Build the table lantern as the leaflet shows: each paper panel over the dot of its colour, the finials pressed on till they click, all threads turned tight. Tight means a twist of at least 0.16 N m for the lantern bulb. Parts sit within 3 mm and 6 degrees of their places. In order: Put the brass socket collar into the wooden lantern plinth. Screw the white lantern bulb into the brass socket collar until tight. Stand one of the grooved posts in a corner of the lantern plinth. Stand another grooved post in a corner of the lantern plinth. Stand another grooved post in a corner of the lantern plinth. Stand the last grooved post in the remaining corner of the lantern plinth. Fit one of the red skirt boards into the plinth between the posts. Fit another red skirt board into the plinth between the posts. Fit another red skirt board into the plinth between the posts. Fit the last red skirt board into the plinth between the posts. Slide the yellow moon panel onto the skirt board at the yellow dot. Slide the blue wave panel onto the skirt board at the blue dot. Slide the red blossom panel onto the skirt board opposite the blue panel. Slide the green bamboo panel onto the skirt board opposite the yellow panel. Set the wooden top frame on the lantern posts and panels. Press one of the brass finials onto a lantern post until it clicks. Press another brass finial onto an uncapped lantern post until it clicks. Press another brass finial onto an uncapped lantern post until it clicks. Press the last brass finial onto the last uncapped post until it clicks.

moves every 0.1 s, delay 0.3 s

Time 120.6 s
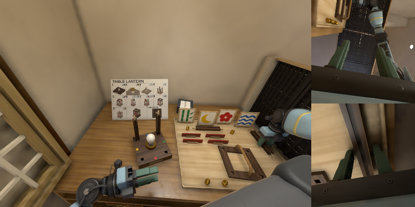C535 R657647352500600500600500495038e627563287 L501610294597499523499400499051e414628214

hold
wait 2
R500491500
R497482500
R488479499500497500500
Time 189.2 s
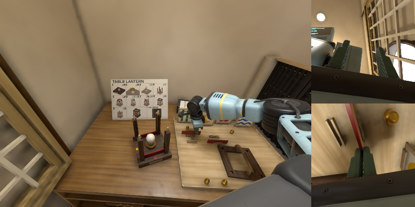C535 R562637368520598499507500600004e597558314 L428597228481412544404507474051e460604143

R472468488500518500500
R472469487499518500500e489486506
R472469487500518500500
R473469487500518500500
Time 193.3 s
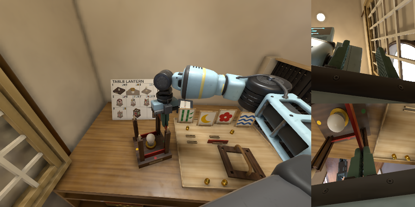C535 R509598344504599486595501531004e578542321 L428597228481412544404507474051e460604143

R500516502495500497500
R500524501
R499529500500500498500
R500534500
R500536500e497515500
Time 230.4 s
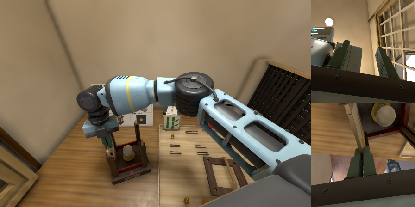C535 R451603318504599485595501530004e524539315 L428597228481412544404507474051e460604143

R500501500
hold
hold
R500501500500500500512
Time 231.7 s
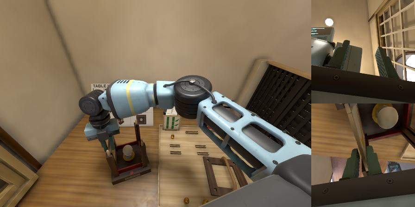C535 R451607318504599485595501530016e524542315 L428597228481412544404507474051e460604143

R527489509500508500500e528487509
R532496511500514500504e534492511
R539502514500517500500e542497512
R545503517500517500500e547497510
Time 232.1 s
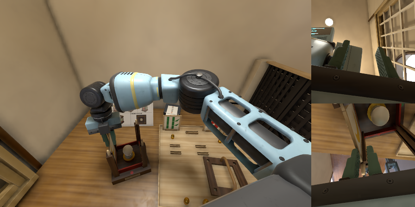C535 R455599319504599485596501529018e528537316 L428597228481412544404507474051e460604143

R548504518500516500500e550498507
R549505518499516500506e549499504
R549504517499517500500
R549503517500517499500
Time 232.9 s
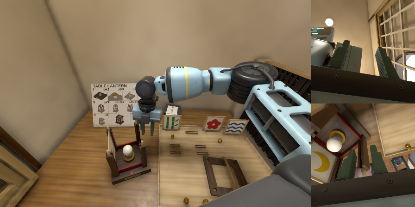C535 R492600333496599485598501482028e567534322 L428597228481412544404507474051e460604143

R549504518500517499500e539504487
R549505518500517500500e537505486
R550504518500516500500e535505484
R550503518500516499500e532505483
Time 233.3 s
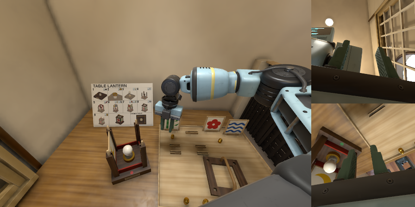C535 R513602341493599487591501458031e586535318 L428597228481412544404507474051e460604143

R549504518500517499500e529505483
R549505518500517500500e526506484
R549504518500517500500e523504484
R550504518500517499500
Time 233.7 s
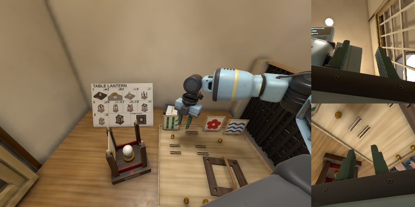C535 R535603348490599489577501437031e602537311 L428597228481412544404507474051e460604143

R549504518500516499500
R549505518500516500500
R549504518500517500500
R550504518500517499500
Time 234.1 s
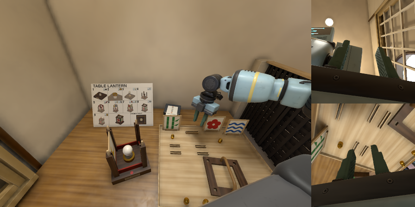C535 R556605356487599491559501419031e612539304 L428597228481412544404507474051e460604143

R549504518500516499500
R549504519501516499500e504501496
R549504518501517499500e502500499
R548504518500517500500
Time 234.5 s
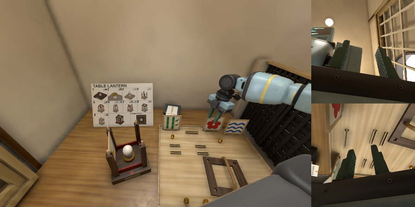C535 R578607364485599494537500407031e618542299 L428597228481412544404507474051e460604143

R546504517500516500500
R541503516500514499500
R532503512500511499500
R522502508501507500500
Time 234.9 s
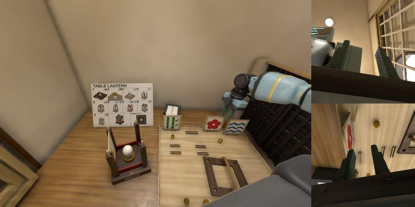C535 R599609372485599498512500401031e619543298 L428597228481412544404507474051e460604142

R512501504501504500500
hold
R499500501
hold
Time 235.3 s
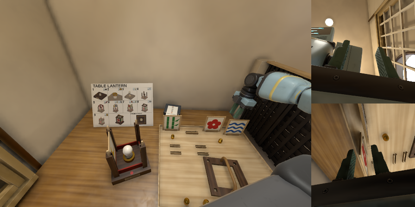C535 R614610377484599501496500400031e616545301 L428597228481412544404507474051e460604142

R500500500
R503505495498499500500
R505511490497499500500
R505518491497500500500
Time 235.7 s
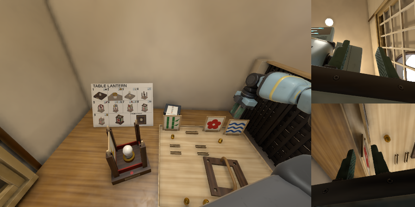C535 R615610377485599501494500400031e616546301 L428597228481412544404507474051e460604142

R504521493
R501521496499500500500
R500518498
R500511500
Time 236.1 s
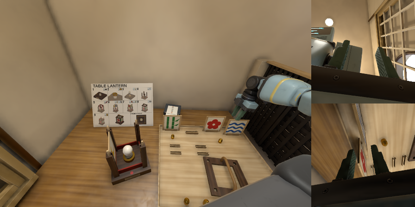C535 R616615374485599498495497400031e617547301 L428597228481412544404507474051e460604143

hold
R500500500
R500500500500500500469
hold
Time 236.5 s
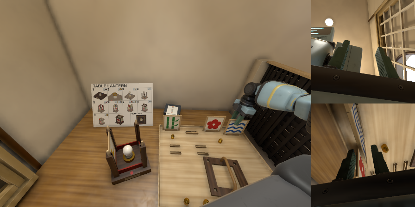C535 R617622373485599497495496400031e616550301 L428597228481412544404507474051e460604142

hold
hold
hold
hold
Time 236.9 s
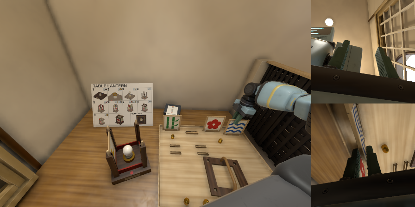C535 R617622373485599497495496400007e616550301 L428597228481412544404507474051e460604143

R500490500e500492500
R499480500500499500500
R493471499500496500500
R486467497500492499500
R477463495500485500500
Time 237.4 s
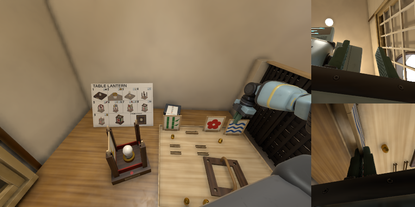C535 R617621373485599497495496400004e616549301 L428597228481412544404507474051e460604142

R469462493499479500500
R465461493499476500500
R463461493499475500500
R461464492499474500500e492483505
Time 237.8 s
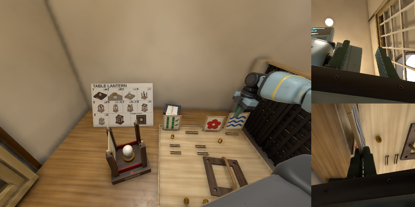C535 R611607373486599496508497400004e618544299 L428597228481412544404507474051e460604143

R459468492498473501500
R457476491498472501500
R455484491499470501500
R455489491499469500500
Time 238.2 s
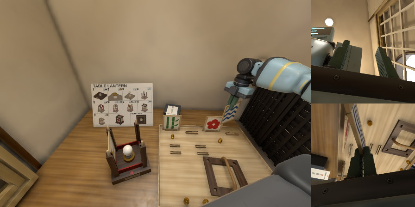C535 R595591369489599490544496410004e617537300 L428597228481412544404507474051e460604143

R455491491499470500500e482491512
R454491491499470501500e480490512
R454490492499470501500e478491513
R455490492499470501500e476492513
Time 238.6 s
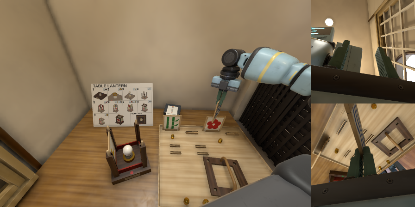C535 R576582365494599485578495438004e611533304 L428597228481412544404507474051e460604143

R455492491499469501500e475494513
R455490492499469501500e472491512
R454492492499470501500
R454490492499470501500
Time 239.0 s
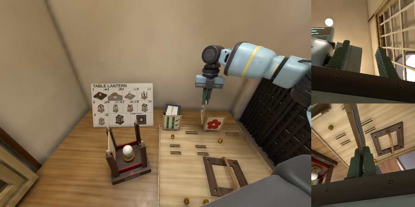C535 R556578361501598483598495479004e601529309 L428597228481412544404507474051e460604143

R455491492499470501500
R455491492499470501500
R454490492499470501500e464492507
R454491492499470501500e462491505
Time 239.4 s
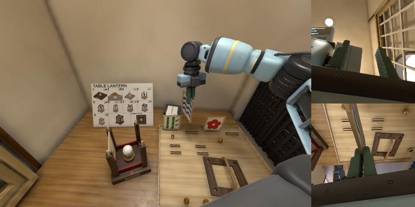C535 R536574358508598484597496525004e588526315 L428597228481412544404507474051e460604143

R454491492499469501500e461493504
R454491493500469501500e461495503
R454491493500470502500e460496502
R454491493499470502500e459496499
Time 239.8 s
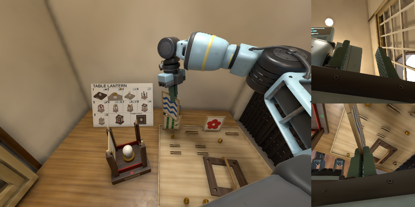C535 R516570354513598488576498565004e572523318 L428597228481412544404507474051e460604143

R453491492499470501500
R453494492499469501500
R453496492500469501500
R455500493500471502500
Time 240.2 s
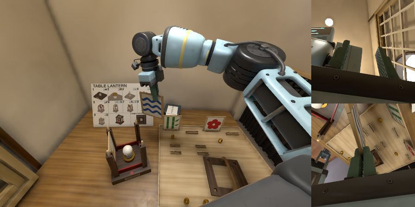C535 R497566351515599494539499592004e555521318 L428597228481412544404507474051e460604143

R457502493499472502500
R466502495499477501500
R475502496500484501500e477500491
R487502498500492501500
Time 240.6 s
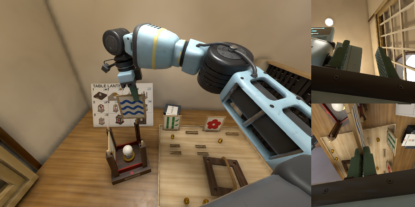C535 R476564348515599501494500600004e537522316 L428597228481412544404507474051e460604143

hold
R501501500500499500500
hold
hold
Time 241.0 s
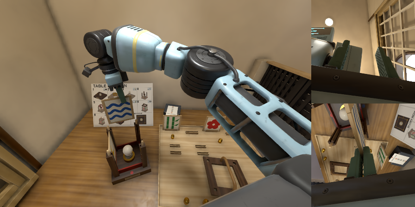C535 R465565346513599504469501595004e527523312 L428597228481412544404507474051e461604143

R501506502500501503500
R503512503499501506500
R504516503499500505500
R502515501
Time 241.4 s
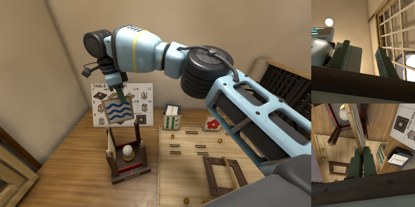C535 R465565346513599504468500595004e527523312 L428597228481412544404507474051e460604143

R499510500
hold
hold
R501500500
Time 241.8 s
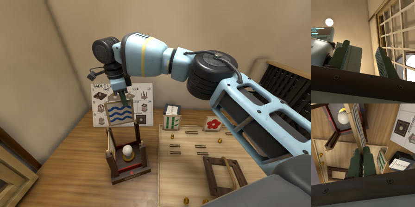C535 R466571347507600503469499595004e532526315 L428597228481412544404507474051e460604143

hold
hold
R500502499
R501504499499501501500
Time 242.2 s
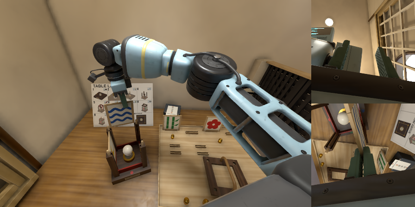C535 R466572347508600503469499595004e532527316 L428597228481412544404507474051e460604143

R501505500
R501504501500500500500
R501505500
R501505500
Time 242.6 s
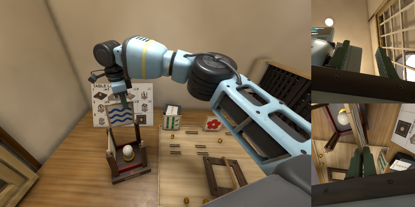C535 R466573347507600503469500595004e533527316 L428597228481412544404507474051e460604143

R501505500
R500504500
R500503500
hold
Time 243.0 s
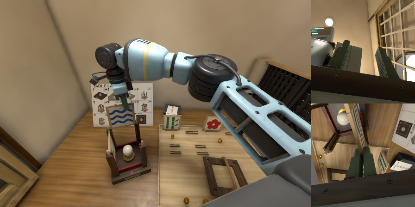C535 R467575347507600503469500595004e533528317 L428597228481412544404507474051e460604143

hold
hold
R497506499501500498500
R494514498501500496500
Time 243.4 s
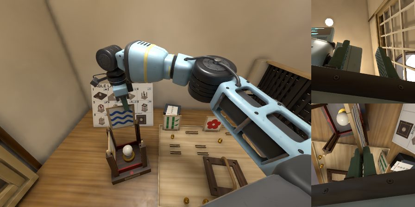C535 R467576347507600503469500595004e534529317 L428597228481412544404507474051e460604143

R495523498501500496500e489508498
R498529500e497511502
R500535500e501515504
R501538500
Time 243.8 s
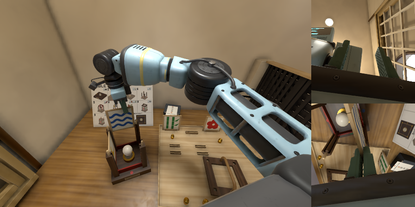C535 R465580346511599504469500595004e531530316 L428597228481412544404507474051e460604143

R500534500
R499531500
R499522500
R500514499
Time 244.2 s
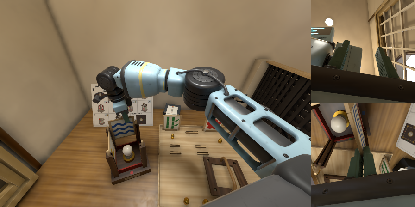C535 R465595346512599504470500595004e530536317 L428597228481412544404507474051e460604143

R500511499
R500510500
R500506500
hold
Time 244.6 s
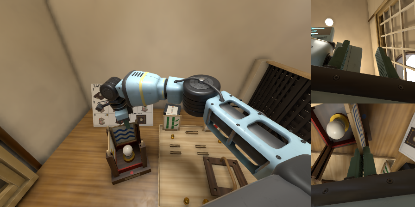C535 R465604346512599504470500595004e530542318 L428597228481412544404507474051e460604143

hold
hold
R500500500500500500512
hold
hold
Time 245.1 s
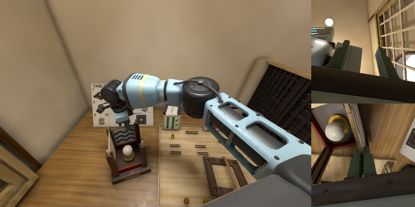C535 R465606346512599504470500595004e530544318 L428597228481412544404507474051e460604143

hold
hold
hold
R500491500
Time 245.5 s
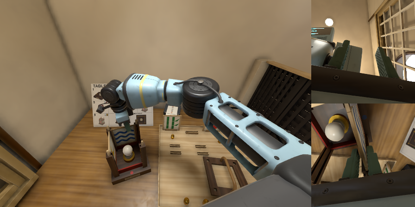C535 R465606346512599504470500595016e530544318 L428597228481412544404507474051e460604143

R501481501
R507471502e507481501
R516467504500501500504
R529468507500502500500
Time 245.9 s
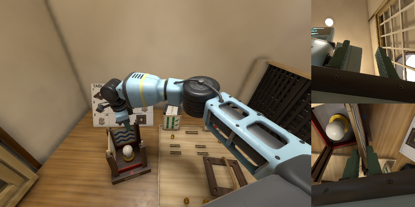C535 R465604346512599504470500595016e530543318 L428597228481412544404507474051e460604143

R540476509499503500504
R547489511499504499500
R549501511500504499503e545496506
R550508511500504499500e545499504
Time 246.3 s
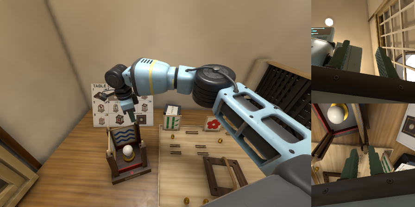C535 R474591348512599504471499596022e538535319 L428597228481412544404507474051e461604143

R551508511500504500503e545502501
R550508511500504500500e543503498
R550509511500504499500e541504497
R550511511499504499500e539506496
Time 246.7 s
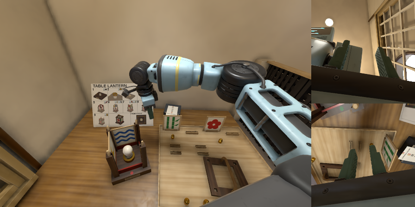C535 R495591353512599503477500597028e557533322 L428597228481412544404507474051e460604142

R550509511499504500500e539505493
R550507511500504500500
R550510510500504499500
R550511511500504499500
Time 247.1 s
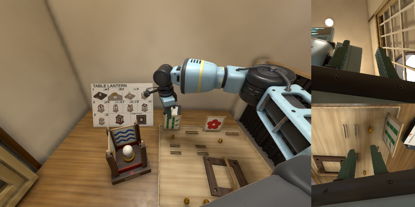C535 R517595357513599502483500599028e575535321 L428597228481412544404507474051e460604142

R550509511500504499500
R550509511500504499500e529503487
R550509511500504500500e526503487
R549509511500504500500e524505487
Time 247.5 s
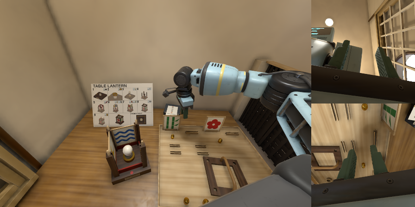C535 R539599363513599501489500599028e591538317 L428597228481412544404507474051e460604143

R550509511500504499500e522506487
R550510510500504499500e520506488
R550508510500504500500e518505488
R550508511500504500500
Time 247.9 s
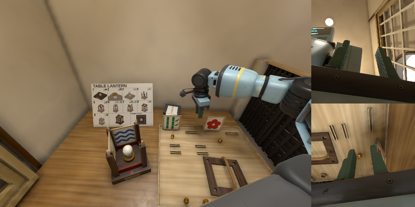C535 R560603367514599501495500600028e602540311 L428597228481412544404507474051e460604143

R549509511500504499500
R546509510500504499500
R541507509500503500500
R532506507500502500500
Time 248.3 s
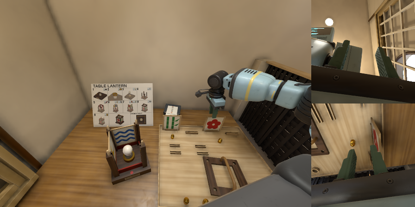C535 R582607372514599500501500600028e610543306 L428597228481412544404507474051e460604143

R523505505501502499500
R512502503501501499500
hold
hold
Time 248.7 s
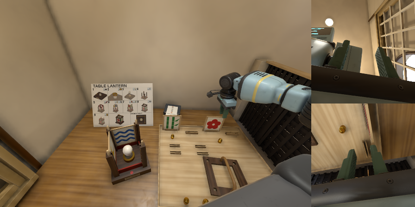C535 R598610375514599499505501600028e613546304 L428597228481412544404507474051e460604143

hold
hold
hold
R496504506498500500500
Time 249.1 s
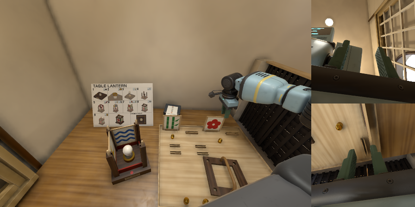C535 R600611376515599499506500600028e613546303 L428597228481412544404507474051e460604143

R493509512497499501500
R493517513497499501500e480505516
R496521510498499500500
R498521505
R500518501500500500500
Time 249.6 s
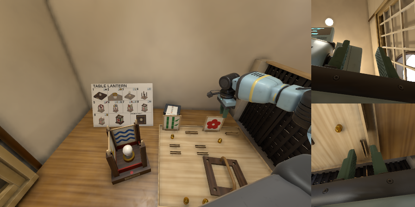C535 R599612379514599497505502600028e609547307 L428597228481412544404507474051e460604143

R500511500
hold
hold
R500500500500500500472
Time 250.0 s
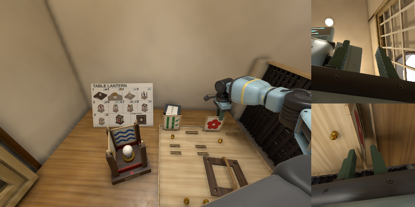C535 R598621381514599495504504600028e604550310 L428597228481412544404507474051e460604143

hold
hold
hold
hold
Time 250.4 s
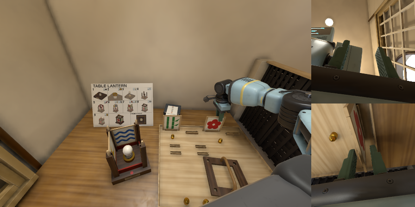C535 R598622381514599495504504600020e604551310 L428597228481412544404507474051e460604143

hold
R500491501
R498481500
R489473495
R478471488500499500500
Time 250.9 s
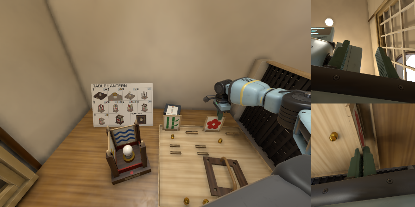C535 R598622381514599495504505600004e604551310 L428597228481412544404507474051e460604143

R467472483500497500500e508484493
R461476479500496500500e507485493
R458478477500496500500e504488496
R457479477500496501500e500491499
